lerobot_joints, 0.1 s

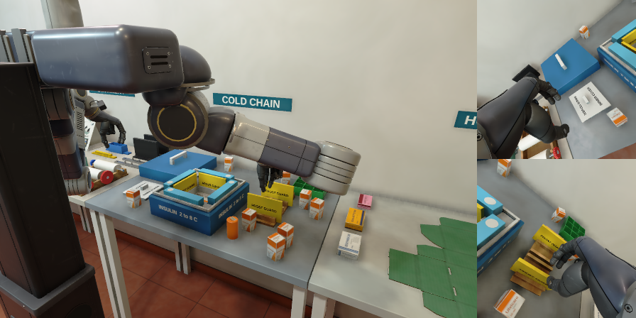R joints 59 70 -103 104 36 -61 59, 508 -211 144, 0 0 -100, 100 0 0, 22, tips 15 28 124, 24 65 125, 6 65 125, -10 41 66, -21 39 59. L joints 53 27 -8 119 32 -113 -24, 383 389 252, 0 0 -100, -100 0 0, 48, tips 15 -15 124, 23 -78 125, 6 -78 125, -10 -40 66, -21 -39 60. Torso joints 708. Base. Camera -312 -538 589, 82 44 -36, 47 -88 0
{"right_j1.pos": 59.3, "right_j2.pos": 69.6, "right_j3.pos": -102.8, "right_j4.pos": 104.1, "right_j5.pos": 35.6, "right_j6.pos": -60.6, "right_j7.pos": 58.8, "right_grip.pos": 23, "right_thumb_x.pos": 15.1, "right_thumb_y.pos": 28.3, "right_thumb_z.pos": 123.9, "right_index_x.pos": 24.1, "right_index_y.pos": 65.0, "right_index_z.pos": 125.3, "right_middle_x.pos": 6.3, "right_middle_y.pos": 65.1, "right_middle_z.pos": 125.3, "right_ring_x.pos": -10.0, "right_ring_y.pos": 40.5, "right_ring_z.pos": 65.6, "right_little_x.pos": -21.5, "right_little_y.pos": 38.9, "right_little_z.pos": 59.5, "left_j1.pos": 53.1, "left_j2.pos": 26.7, "left_j3.pos": -7.9, "left_j4.pos": 118.9, "left_j5.pos": 31.9, "left_j6.pos": -113.3, "left_j7.pos": -23.7, "left_grip.pos": 50, "left_thumb_x.pos": 15.3, "left_thumb_y.pos": -15.0, "left_thumb_z.pos": 124.1, "left_index_x.pos": 23.5, "left_index_y.pos": -78.3, "left_index_z.pos": 125.5, "left_middle_x.pos": 6.2, "left_middle_y.pos": -78.0, "left_middle_z.pos": 125.3, "left_ring_x.pos": -9.9, "left_ring_y.pos": -39.9, "left_ring_z.pos": 66.2, "left_little_x.pos": -21.2, "left_little_y.pos": -38.9, "left_little_z.pos": 59.5, "t1.pos": 708.4, "forward.pos": 0.0, "left.pos": 0.0, "turn_left.pos": 0.0}

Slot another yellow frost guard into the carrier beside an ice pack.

{"right_j1.pos": 59.1, "right_j2.pos": 68.6, "right_j3.pos": -103.4, "right_j4.pos": 103.6, "right_j5.pos": 34.5, "right_j6.pos": -60.2, "right_j7.pos": 59.1, "right_grip.pos": 23, "right_thumb_x.pos": 15.1, "right_thumb_y.pos": 28.6, "right_thumb_z.pos": 123.9, "right_index_x.pos": 24.1, "right_index_y.pos": 64.6, "right_index_z.pos": 125.3, "right_middle_x.pos": 6.3, "right_middle_y.pos": 65.2, "right_middle_z.pos": 125.3, "right_ring_x.pos": -10.0, "right_ring_y.pos": 40.6, "right_ring_z.pos": 65.4, "right_little_x.pos": -20.7, "right_little_y.pos": 39.0, "right_little_z.pos": 59.0, "left_j1.pos": 53.1, "left_j2.pos": 26.7, "left_j3.pos": -7.9, "left_j4.pos": 118.9, "left_j5.pos": 31.8, "left_j6.pos": -113.3, "left_j7.pos": -23.7, "left_grip.pos": 50, "left_thumb_x.pos": 15.2, "left_thumb_y.pos": -14.4, "left_thumb_z.pos": 124.3, "left_index_x.pos": 23.4, "left_index_y.pos": -78.5, "left_index_z.pos": 125.5, "left_middle_x.pos": 7.0, "left_middle_y.pos": -78.3, "left_middle_z.pos": 125.4, "left_ring_x.pos": -9.9, "left_ring_y.pos": -39.9, "left_ring_z.pos": 66.7, "left_little_x.pos": -20.5, "left_little_y.pos": -38.9, "left_little_z.pos": 59.5, "t1.pos": 708.3, "forward.pos": 0.0, "left.pos": 0.0, "turn_left.pos": 0.0}
